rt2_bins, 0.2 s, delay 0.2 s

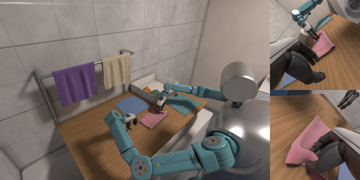R 581 -72 20, 0 3 -100, -3 100 3, 22, tips 15 28 124, 21 64 126, 4 66 125. L 570 256 98, 2 -22 -97, -10 97 -22, 30, tips 15 -24 125, 21 -69 126, 4 -69 126. Base. Camera 99 693 762, 61 -60 -51, -71 -71 -1

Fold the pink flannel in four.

0 128 130 128 128 128 128 255 128 131 128 128 124 128 128 126 128 128 128 128 128 128 128 174 128 128 128 128 128 128 128 128 128 128 128 128
